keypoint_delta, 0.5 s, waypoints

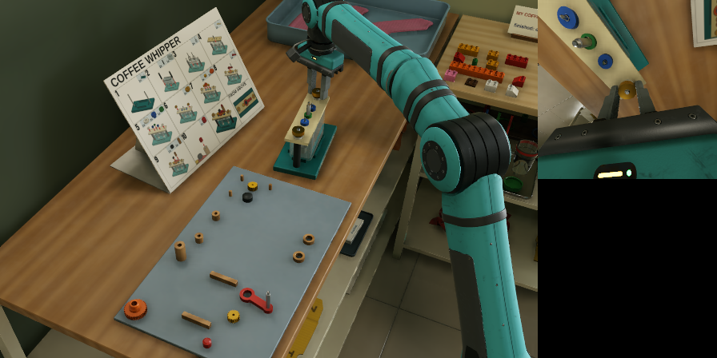R 129 855 1294, 0 100 0, -74 0 68, 29. Camera 980, 0 67 75, 100 -1 0

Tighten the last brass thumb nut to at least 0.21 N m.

R498500499465500514534500488
